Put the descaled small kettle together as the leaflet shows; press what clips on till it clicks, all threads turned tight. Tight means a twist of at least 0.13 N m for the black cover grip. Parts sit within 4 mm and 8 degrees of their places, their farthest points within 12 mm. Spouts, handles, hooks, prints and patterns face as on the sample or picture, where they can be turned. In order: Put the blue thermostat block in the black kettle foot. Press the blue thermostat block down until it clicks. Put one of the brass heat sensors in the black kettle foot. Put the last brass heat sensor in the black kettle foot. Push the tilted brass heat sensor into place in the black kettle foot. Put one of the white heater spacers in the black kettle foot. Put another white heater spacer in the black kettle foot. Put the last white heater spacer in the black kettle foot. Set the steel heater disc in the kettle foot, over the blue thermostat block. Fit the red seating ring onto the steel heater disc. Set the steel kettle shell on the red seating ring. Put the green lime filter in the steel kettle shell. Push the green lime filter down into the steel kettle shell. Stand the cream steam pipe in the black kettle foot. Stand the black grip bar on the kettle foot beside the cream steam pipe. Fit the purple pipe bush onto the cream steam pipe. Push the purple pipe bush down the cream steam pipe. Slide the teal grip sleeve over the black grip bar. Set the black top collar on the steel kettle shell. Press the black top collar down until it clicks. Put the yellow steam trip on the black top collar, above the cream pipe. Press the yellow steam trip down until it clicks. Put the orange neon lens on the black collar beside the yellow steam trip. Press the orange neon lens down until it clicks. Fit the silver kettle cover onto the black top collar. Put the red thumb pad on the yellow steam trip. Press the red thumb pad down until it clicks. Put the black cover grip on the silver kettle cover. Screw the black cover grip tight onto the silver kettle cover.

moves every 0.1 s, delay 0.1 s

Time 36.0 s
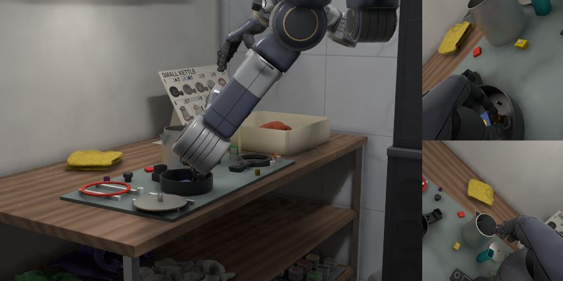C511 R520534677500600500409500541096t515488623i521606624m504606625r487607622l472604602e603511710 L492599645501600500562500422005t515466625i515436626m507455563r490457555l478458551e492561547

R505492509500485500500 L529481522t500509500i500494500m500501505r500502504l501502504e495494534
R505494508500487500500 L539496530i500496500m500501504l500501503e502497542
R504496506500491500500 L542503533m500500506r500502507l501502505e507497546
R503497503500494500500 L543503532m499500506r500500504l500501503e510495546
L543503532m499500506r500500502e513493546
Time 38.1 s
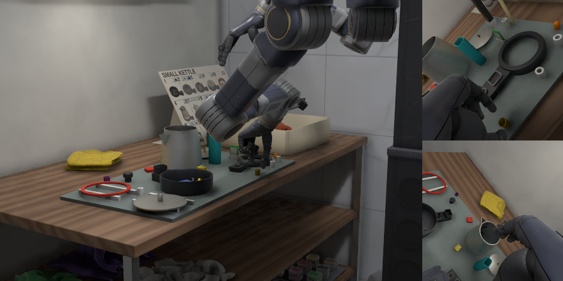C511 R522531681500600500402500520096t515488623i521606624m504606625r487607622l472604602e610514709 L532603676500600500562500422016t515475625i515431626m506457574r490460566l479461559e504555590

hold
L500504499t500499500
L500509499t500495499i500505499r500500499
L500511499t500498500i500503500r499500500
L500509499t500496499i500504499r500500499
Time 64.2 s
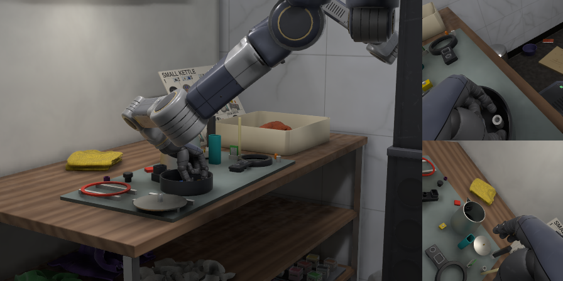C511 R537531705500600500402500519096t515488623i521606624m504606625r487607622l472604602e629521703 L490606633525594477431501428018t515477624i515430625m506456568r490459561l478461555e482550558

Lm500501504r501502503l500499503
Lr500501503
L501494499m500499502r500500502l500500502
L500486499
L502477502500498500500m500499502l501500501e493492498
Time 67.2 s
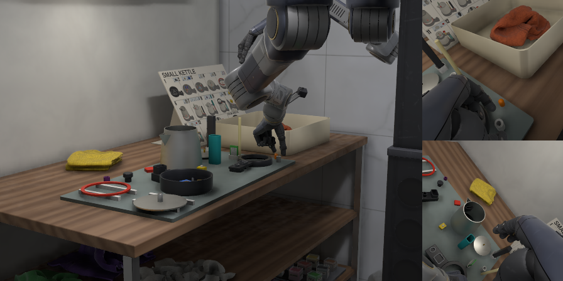C511 R537531705500600500402500519096t515488623i521606624m504606625r487607622l472604602e628521703 L552602716530594517548500412019t515477624i515429625m506457574r490460566l479461559e521541611

L499509499
L499511498i500504500
L499510498t500496499i500503499r500500499
L500506498t500499500i500501500r499500500
Lt500496499i500503499r500500499
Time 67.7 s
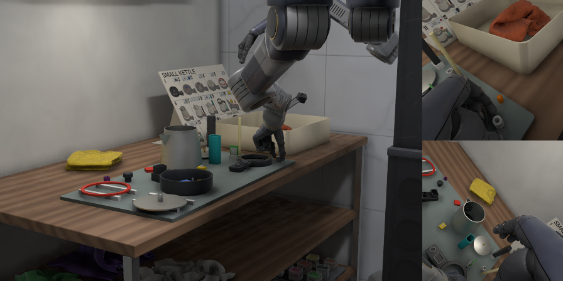C511 R537531705500600500402500519096t515488623i521606624m504606625r487607622l472604602e628521703 L551608716530594516548500412012t515472624i515434625m506457574r490460566l479461559e523542611

Lt501492498i501507498m500500497r500500498l500500498
Lt500501501i500500501m500500501r500499500l500501500
Lt500499500i500500501m500500501l500501500
Lt499500501i499500501r500500501l500500501
Lt500497500i500504500
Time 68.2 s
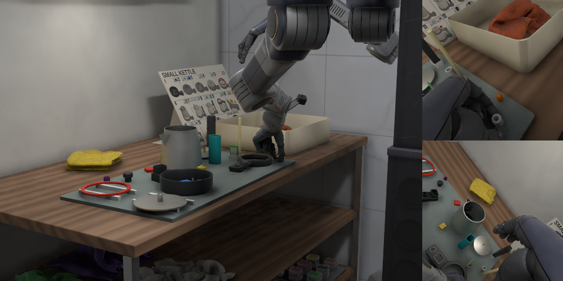C511 R537531705500600500402500519096t515488623i521606624m504606625r487607622l472604602e628521703 L551608716530594516548500412008t515469624i516436625m507457574r490459566l479461559e523542611

Lt500497500
Lt500496500i501504500
Li501504500
Lt500499500i500502500
Lt500496498i500505498m500500498r500500499l500500499
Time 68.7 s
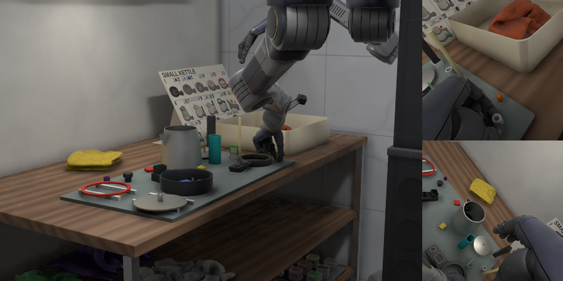C511 R537531705500600500402500519096t515488623i521606624m504606625r487607622l472604602e628521703 L551608716530594517548500412003t515466624i516440626m507457574r490460566l479461559e523542611

L500498498t501492497i501508497m500500497r500500497l501500497
L500492498m500500497
L499484497t501491498i501508498m500500497r500500497l501499497
L491476489500497500500t501491498m500500497r500500497
L481473480500494500500i501509497m500500497r500500497l500500498
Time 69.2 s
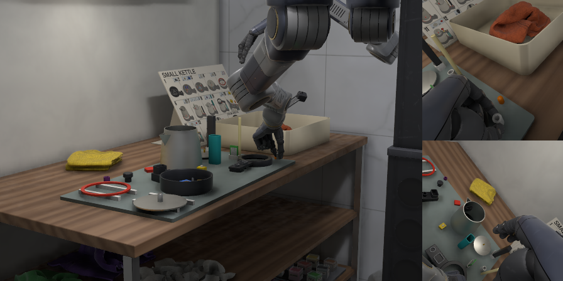C511 R537532705500600500402500519096t515488623i521606624m504606625r487607622l472604602e628521703 L551603716530594517548500412002t515465624i516441625m507456570r490460562l479460556e518542610

L472481470500492500500t501490497i502510497m500500497r500500497l500500498e464508478
L466491464500490500500t501489496i502511496m500500497r500500497l500500498
L464497462499489500500t501488496i502511496m500500497l500499498
L465498462499489500500i501506498m500500497r500499498l500499498
L465499462500489500500m500500497e479515466
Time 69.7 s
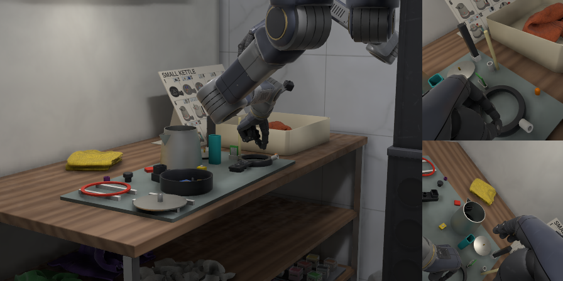C511 R537531705500600500402500519096t515488623i521606624m504606625r487607622l472604602e628521703 L534596699526594522563500422000t516459622i517448623m507456566r490460558l479460553e501550593

L471499469500491500500t499503502i499497502m499500509r500500508l500502507
L486500484t499502502i499498502
L497501495499499500500t500501502i500500502
Lt500498501i500503501
Lt500496501i500504500
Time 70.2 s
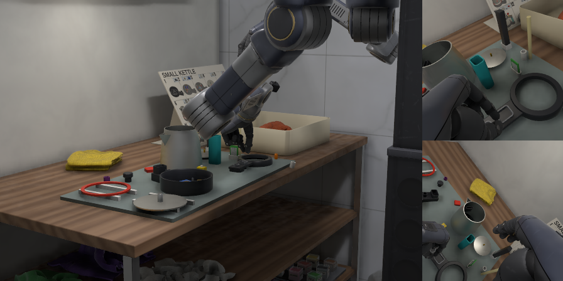C511 R537531705500600500402500519096t515488623i521606624m504606625r487607622l472604602e629521703 L524596690524594524571500429000t515461624i516446626m506456574r490460566l478461559e497553586

Lt500496499i500505498
Lt501491497i502511497m500500498r500500498l501499499
Lt501495498i501505498m501500497r500500497l501499497
Li501503499
Lt501494498i501505498m500500498r500499498
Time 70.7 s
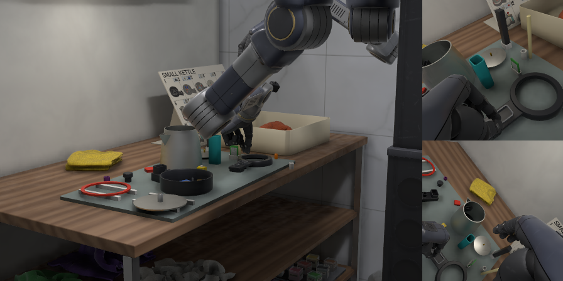C511 R537531705500600500402500519096t515488623i521606624m504606625r487607622l472604602e629521703 L524596690524594524570500429000t515459625i517449626m506456572r490460563l479461557e497553586

L502499499500501500500t500496499i500503499
L504500500500503501500t500506500i499494501m500500501r499500501l500500501
L508501502500508502500t500516500i498484501m500500503r499500502l500500502
L513501504500513502500t500518500i498480501m500500504r500501503
L517502505500516503500i499487499m500500502r500500502l500500502
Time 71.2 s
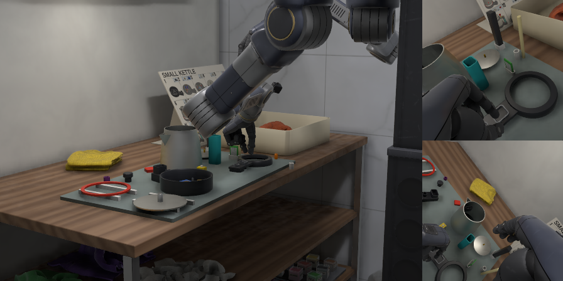C511 R537531705500600500402500519096t515488623i521606624m504606625r487607622l472604602e629521703 L528596691525595521562501421011t515472625i515435627m506456573r490460564l479460558e497552587

L519503507499517503500i500494499r500500502
L519503507499517503500
L519502507500518503500
L519503507500518503500e501488513
L520503506499518503500
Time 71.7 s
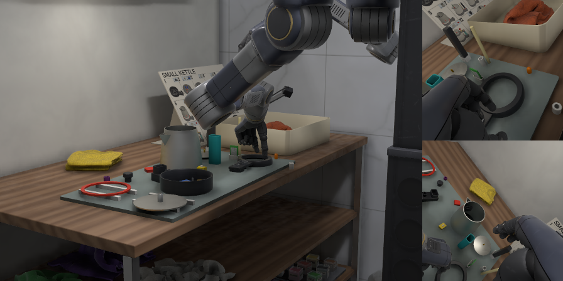C511 R537531705500600500402500519096t515488623i521606624m504606625r487607622l472604602e629521703 L538598695524596511532503405021t515478625i515429626m506456574r490460566l479461559e498547593

L520503506499518503500t500499500
L520503507500518503500
L520502507500517503500
L520502506500517503500
L519502507500518504500
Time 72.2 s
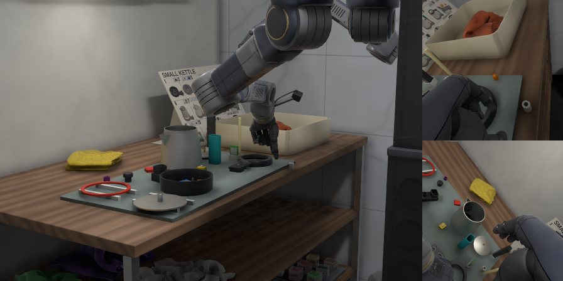C511 R537531705500600500402500519096t515488623i521606624m504606625r487607622l472604602e629521703 L549600699521598502499502400020t515477625i515429626m506456574r490460566l479460559e503542601

L519503507500518504500
L519503506500518503500
L519503506500517503500
L516504505500514503500
L511506502500509502500
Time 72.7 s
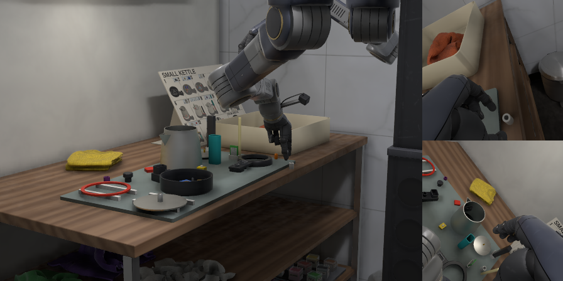C511 R537531705500600500402500519096t515488623i521606624m504606625r487607622l472604602e628521703 L558603703514599496468500405020t515477625i515429626m506456574r490460566l479460559e514539609

L505506500500505501500
hold
L500500498
hold
hold
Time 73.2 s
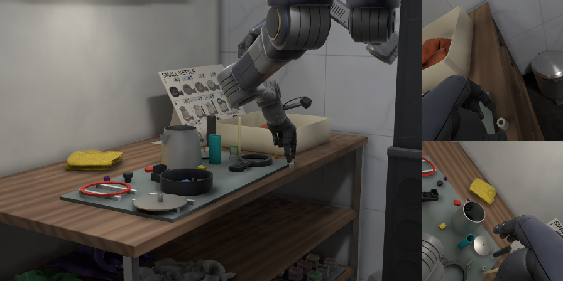C511 R537531705500600500402500519096t515488623i521606624m504606625r487607622l472604602e628521703 L560605703513599495463500407020t515477625i515429626m506456574r490460566l479460559e516539610

L501504498t500498500i500502500
L501509498t500493499i500507499m500500499r500500499l500500499
L501511498t500498500i500502500m500501500r500501500l500501500
L501509498t500494499i500506499m500500499r500500499l500500499
L501505498t500500501i499500500m500500501r500500501l501500501
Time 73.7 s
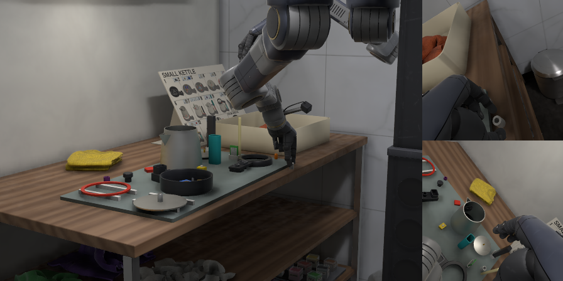C511 R537531705500600500402500519096t515488623i521606624m504606625r487607622l472604602e628521703 L560609703513599495463500407013t515473624i515433625m506457573r490460566l478461559e519541610

Lt500497499i500504499m499500500r500499500l501500500
Lt500501500i500499500m500500501r500500501l500500501
L500499498t500501500
Lt500498501i500501501
Lt500496500
Lt500495500i500504500
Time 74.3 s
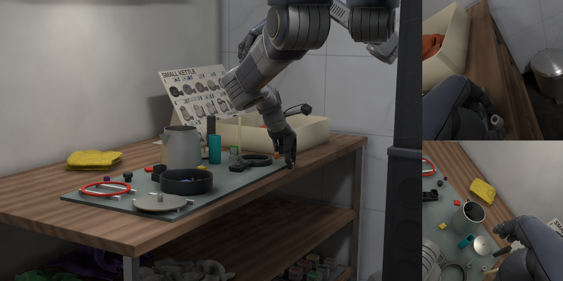C511 R537531705500600500402500519096t515488623i521606624m504606625r487607622l472604602e628521703 L560610703513599495464500407009t515470625i515435626m506457574r490460566l478461560e519541610

Lt500498499i500502499
Lt501494498i501506498m500500499r500500498l501500499
Lt500499500i500501500m499500500r500500499l501500500
Lt500496499i500504499m500500499r500500499l500500499
Lt500493498i501509498m500500497r500500497l500500497
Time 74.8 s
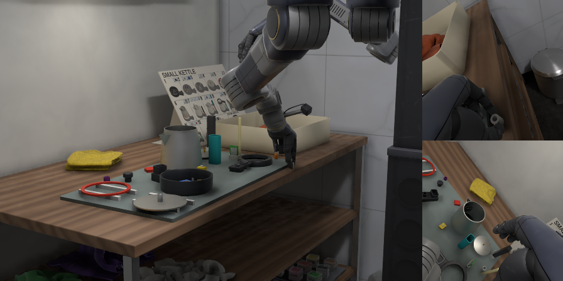C511 R537531705500600500402500519096t515488623i521606624m504606625r487607622l472604602e628521703 L560610703513599495464500407003t515466624i516439625m506457574r490460565l479461559e519541610

L500498498t501491497i502510497
L500492499500499500500m500500497r500500497e496494502
L500484498500496500500m500500497r500500497l501499498
L496476495500491500500m500500497l501499498
L490472491500486500500m500500497r500500497l501499498
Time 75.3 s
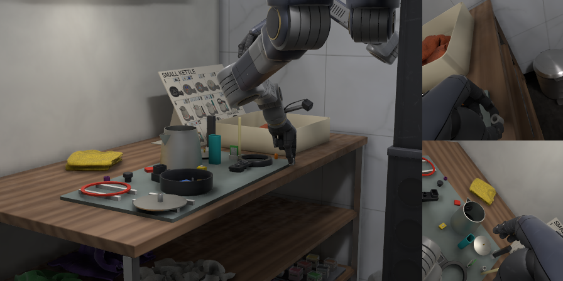C511 R537532705500600500402500519096t515488623i521606624m504606625r487607622l472604602e628521703 L559604703513599496470500405001t515465623i517440625m506456569r490460561l479460555e513538610

L480480484500483500500m500500497r500499497l500500498
L471491478500482500500
L467496475500482499500m500500497r500499498l500500498
L467496475500482499500e474506475
L467496475500482500500e477505476
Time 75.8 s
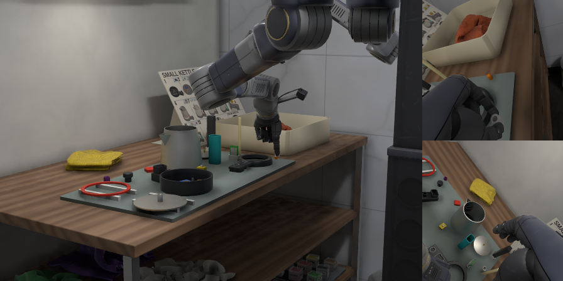C511 R537531705500600500402500519096t515488623i521606624m504606625r487607622l472604602e628521703 L544598693514599501503501400001t515465623i517440625m507456564r490459557l479460552e497540598

L467497475499482500500m500499498r499499499l500499499e481507475
L467498475499482500500e485509475
L467497475500482500500e487509475
L466497475500482500500i500508497r500499499l500499499e489509475
L466497475500482500500e491508476
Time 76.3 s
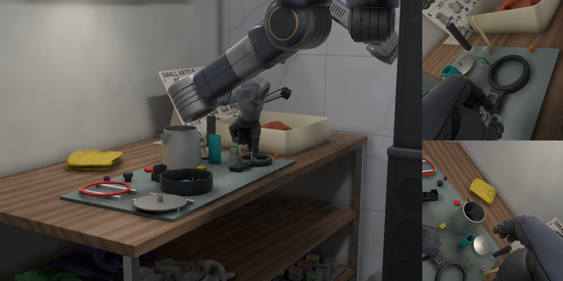C511 R537531705500600500402500519096t515488623i521606624m504606625r487607622l472604602e629521703 L525596680513599506537501407002t515465623i516440625m507455562r490458556l478458551e488545583

L467497475499482500500e492507477
L467497475499482500500e494507478
L467497475500482501500e495506478
L467497475500482501500e496506478
L467497475500482500500e497506479
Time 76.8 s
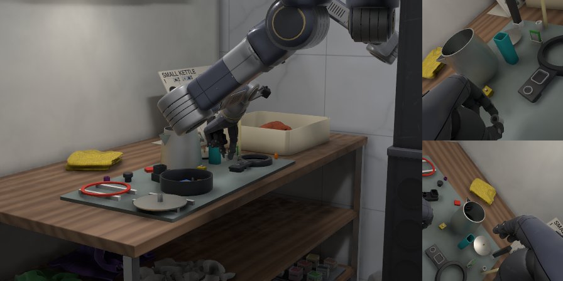C511 R537531705500600500402500519096t515488623i521606624m504606625r487607622l472604602e629521703 L507595667510599510566501425002t515465623i516440624m507455562r490457556l478458551e484549570

L467497475499482500500e497505480
L467497475499482500500e498504482
L468498477500483500500e499504483
L473506480500483500500e503507487
L480515484500484500500e506509493
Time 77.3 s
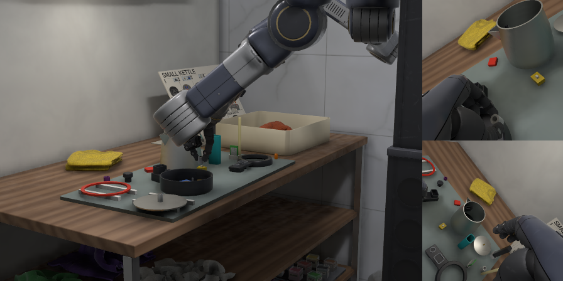C511 R537531705500600500402500519096t515488623i521606624m504606625r487607622l472604602e629521703 L489595655507599513587500451002t515465623i516440624m507455562r490457556l478458551e484552560

L489517491500488500500e507508499
L497515496500492500500e506506502
L500509498
hold
hold
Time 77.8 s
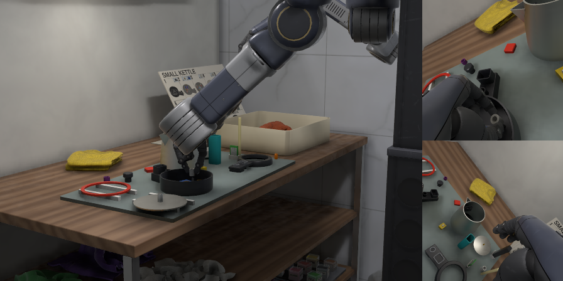C511 R537531705500600500402500519096t515488623i521606624m504606625r487607622l472604602e629521703 L486601652505599514593500463002t515465623i516440624m507455562r490457556l478458551e487555559

L500499499
L500499499500500501500
L501501499500500502500
L502504498500500503500
L502507498
L501508498
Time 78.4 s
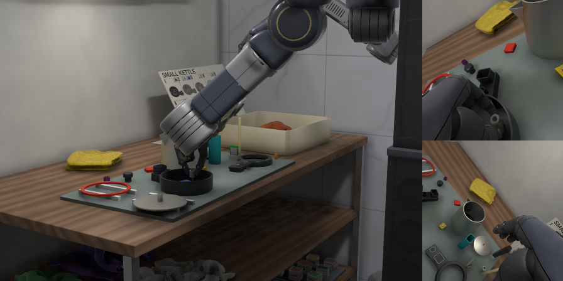C511 R537531705500600500402500519096t515488623i521606624m504606625r487607622l472604602e629521703 L486603652502599514593503463002t515465623i516440624m507455562r490457556l478458551e487556559

L501508499
L500507499
L500504498
L500501498
hold
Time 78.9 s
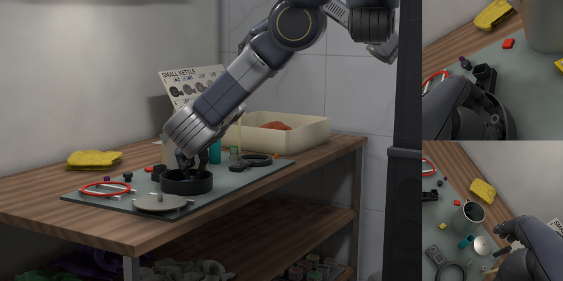C511 R537531705500600500402500519096t515488623i521606624m504606625r487607622l472604602e629521703 L486606652502599514593503463002t515465623i516440624m507455562r490457556l478458551e488557559

hold
Lt501496499i501504499
Lt501500500i500501500
L500498499t500502500i500499500
L500495499i500499500
L501490499
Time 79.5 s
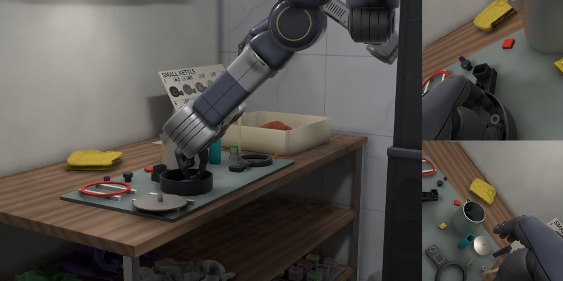C511 R537531705500600500402500519096t515488623i521606624m504606625r487607622l472604602e629521703 L486605652502599514593503463005t516467623i516439625m507455562r490457556l478458551e488557559

L500485498
L497481491e493494495
L493478479499502501500e491493483
L488482466498504501500e492494469
L484490456497504501500e495495457
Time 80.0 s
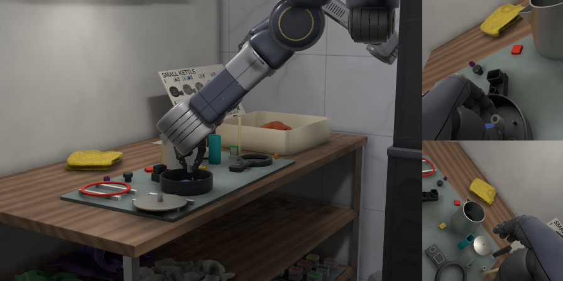C511 R537532705500600500402500519096t515488623i521606624m504606625r487607622l472604602e629521703 L483596644502599512592503461005t516467623i516439625m507455562r490457556l478458551e485554551

L483495451496504501500e498494451
L483496449496505501500e501491449
L482496450496505501500e502487449
L482497450495505500500e505483450
L483498451495505500500e507480452
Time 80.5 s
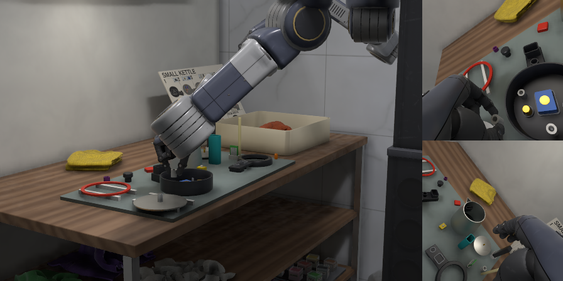C511 R537531705500600500402500519096t515488623i521606624m504606625r487607622l472604602e629521703 L473594617501600505588502452005t516467623i516439625m507455562r490457556l478458551e486548523

L484500454496504501500e509478455
L487505464497503501500
L493512481
L498512493
L500506499
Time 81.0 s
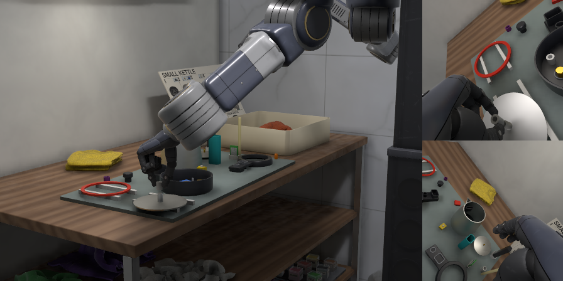C511 R537531704500600500402500519096t515488623i521606624m504606625r487607622l472604602e629521703 L468598602500600501585500448005t516467623i516439625m507455562r490457556l478458551e491542508

hold
hold
hold
Lt500502501i500499500m500501512r500502510l501503509
L501499499t500497500i500503499m500501511r500502509l501503508
Lt500502500i500499500m500500509r500501508l501502507
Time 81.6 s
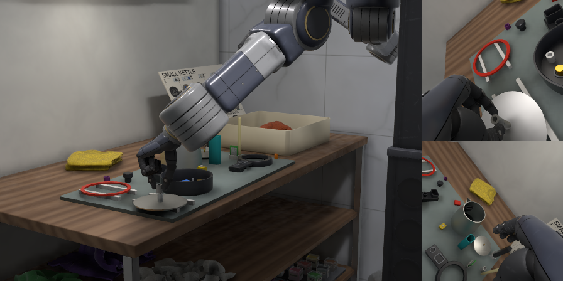C511 R537531704500600500402500519096t515488623i521606624m504606625r487607622l472604602e629521703 L468598602500600500586500448005t515468624i516438625m507457569r490459561l479460555e491543508

Lt500497499i500503499m500500502r500500502l500500501
Lt499500501i499499501m500500501r500500501l500500501
Lt500499500
Lt500496499i500503499m500500499r500500499l500500499
Lt500500501i500501500m499500501r500500501l501500500
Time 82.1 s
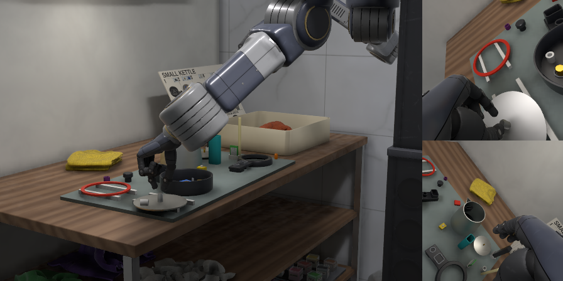C511 R537531704500600500402500519096t515488623i521606624m504606625r487607622l472604602e629521703 L468598602500600500586500448003t515466624i515439625m507457574r490459566l478461559e491543508

L501497501t500497499i500504499m499500500r500500499
L502491504t501493498i501506498m500500497r500500497l500499498
L506489515501499500500t500499500i500499500m500500501r500500501l500500501
L512493531503497500500t500498500i500501500m501500500r500500501l500500499
L517497542503496500500t500495499i500504499m500500497r500500498l500500498e489520544
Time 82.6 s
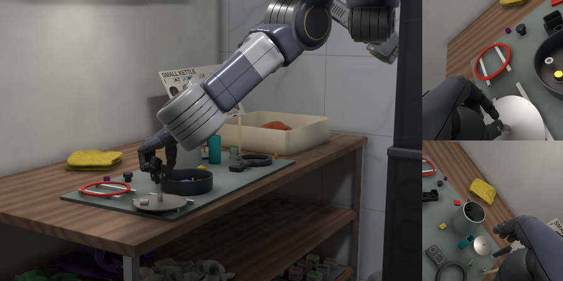C511 R537531704500600500402500519096t515488623i521606624m504606625r487607622l472604602e629521703 L469595607500600502586501449000t516461623i516443624m506457573r490460565l479461559e488546515

L519498546503495500500t499505501i499498501m500500501r500500501l500500501e489518551
L519497547504495500500l500500502e492516553
L519497547504495500500i499495502m500500502r500500502l500500502e496513553
L519497547504495500500m500500501e498509553
L519498547504496500500e501505553
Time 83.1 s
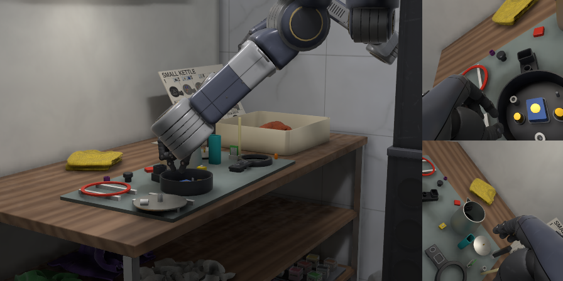C511 R537531705500600500402500519096t515488623i521606624m504606625r487607622l472604602e629521703 L479593633500600508591503458002t515466624i516440626m506457574r490460566l478461559e484554544

L517503542503496501500e503503547
L514510534503497500500e506502536
L510516522502498500500
L505517510
L502513502
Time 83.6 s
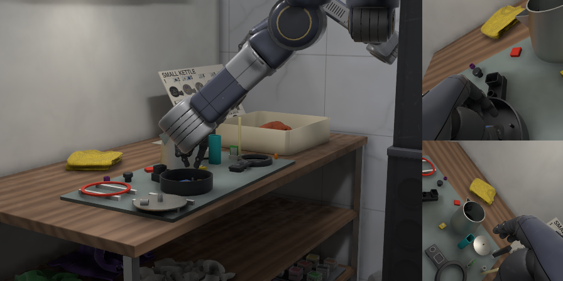C511 R537532705500600500402500519096t515488623i521606624m504606625r487607622l472604602e629521703 L487599652499599511593505463003t515466624i515440626m506457574r490460566l478461559e487555561

hold
L500501498501500500500
hold
hold
L500492498501501500500t500508500i499492500
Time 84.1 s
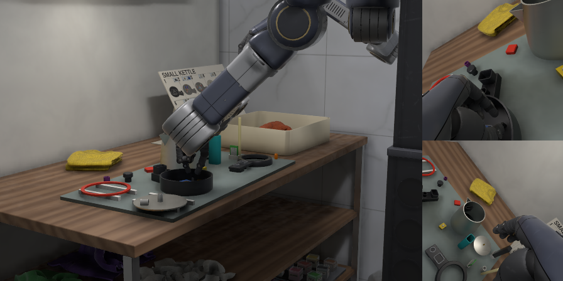C511 R537531705500600500402500519096t515488623i521606624m504606625r487607622l472604602e629521703 L487601652499599512593505464003t515466624i515440626m506457574r490460566l478461559e488556560

L500485498502503499500t500511500i499489500
L499478496503508498500i500491500e491493487
L496476492505513496500e489492476
L491483484505515494500e492494462
L487493476505516493500e496495452
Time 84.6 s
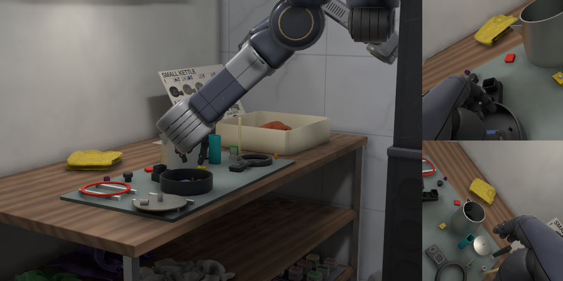C511 R537532705500600500402500519096t515488623i521606624m504606625r487607622l472604602e629521703 L486592650506598518587504451019t514477624i515430626m506457575r490460566l478461559e484553549

L485498471505516492500e498492449
L485500470504516492500e500488451
L485501470504516492500e499483456
L484502470504515492500e498479460
L484502469504515491500
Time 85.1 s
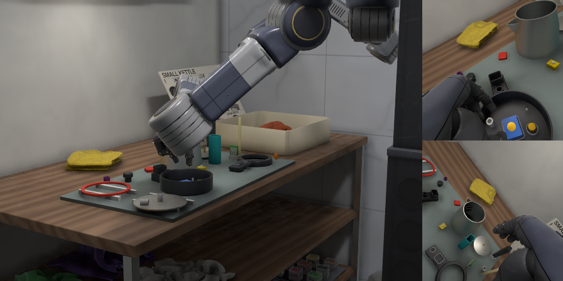C511 R537532704500600500402500519096t515488623i521606624m504606625r487607622l472604602e629521703 L478592635526594521568497427019t514477624i515430626m506457575r490460566l478461559e484546524

L484502470504516491500
L484502470504516492500
L485502471504516492500
L486501471504516492500
L486501471504516492500
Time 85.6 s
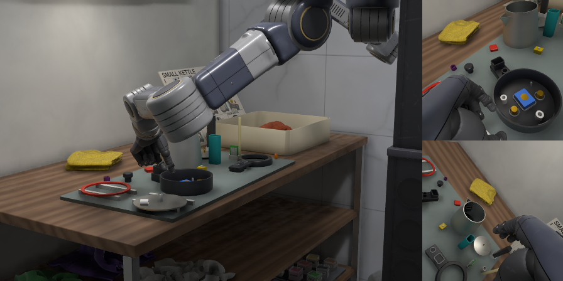C511 R537531704500600500402500519096t515488623i521606624m504606625r487607622l472604602e629521703 L469593619546587517544494410019t514477624i515430626m506457575r490460566l478461559e486541514

L486502472504517492500
L486502472504517492500
L486502472504516492500
L486503472504516492500e486494518
L487505474503516492500
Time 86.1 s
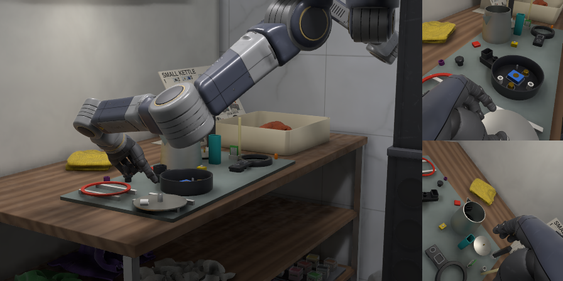C511 R537531704500600500402500519096t515488623i521606624m504606625r487607622l472604602e629521703 L462594603562578507515497401019t514477624i515430626m506457575r490460566l478461559e483542519

L488508478503514493500
L494512487502511494500
L498512494500507496500
L500508498
L501502499500501500500
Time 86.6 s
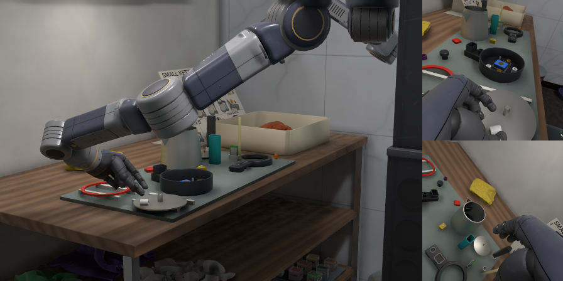C511 R537531705500600500402500519096t515488623i521606624m504606625r487607622l472604602e629521703 L457599595571570496495500400019t514477624i515430626m506457575r490460566l478461559e478541531

hold
hold
hold
hold
L501500500
L501501500
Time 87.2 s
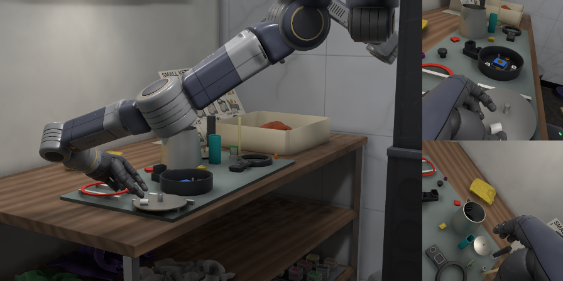C511 R537531704500600500402500519096t515488623i521606624m504606625r487607622l472604602e629521703 L458599595571571496494500400019t514477624i515430626m506457575r490460566l478461559e478541531

hold
hold
hold
L501503500t501499500i500502499
L501507499t501494499i500507498m500500499r500500499l501500499
L501509499t500497500i499504500m500499500r500500501l501500500
